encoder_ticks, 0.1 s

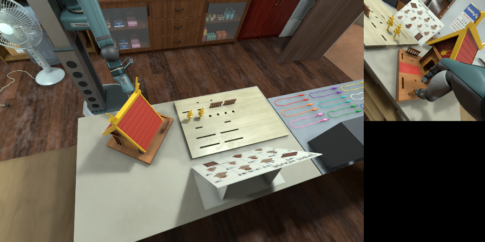R joints 71 51 96 -10 2, 286 -608 907, 6 -10 -99, 29 -95 11, 11, tips 15 28 124, 15 66 125, 6 43 74. Torso joints 706. Base. Camera 352 -1205 1588, 19 51 -84, 97 -24 8
2856,2623,3143,1931,2072,11,15,28,124,15,66,125,6,43,74,706,0,0,2048

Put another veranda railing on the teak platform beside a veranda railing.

2860,2616,3143,1956,2175,11,15,28,124,15,66,125,6,43,74,706,0,0,2048
